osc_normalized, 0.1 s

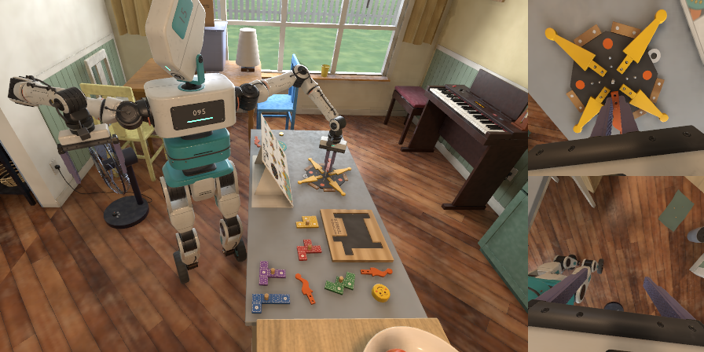R 240 -370 320, 0 0 -100, 0 -100 0, 128. L 213 637 34, 0 0 -100, -73 -69 0, 16. Base. Camera 1130 -217 917, -70 36 -62, 43 90 3

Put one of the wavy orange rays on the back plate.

[0.000, 0.000, 0.000, 0.000, 0.000, 0.000, -1.00, 0.000, 0.000, -0.011, 0.000, 0.000, -0.014, 1.00, 0.000, 0.000, 0.000]
